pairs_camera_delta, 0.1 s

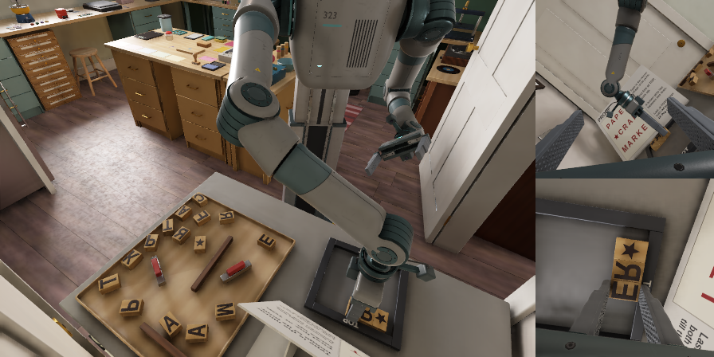R 206 300 660, -2 75 66, -43 59 -68, 44. L 343 -42 772, -54 43 -72, -68 28 67, 128. Base. Camera 1530, 2 -75 -66

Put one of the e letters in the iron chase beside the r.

R: position x=+14 y=+6 z=-4 rotation rx=-0.2 ry=+0.0 rz=+0.0 grip=-10 | base forward=+0 left=+0 turn_left=+0.0
